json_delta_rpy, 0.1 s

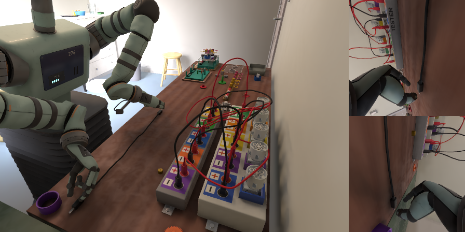R 457 -323 34, 2 -76 -65, 100 1 2, 11, tips 13 22 104, 13 56 105, 5 37 62. L 449 138 36, 0 76 -65, -100 -2 -2, 11, tips 13 -23 104, 13 -57 106, 5 -36 62. Base. Camera 798 -531 437, -33 79 -51, 93 38 -1

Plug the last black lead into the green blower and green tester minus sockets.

{}
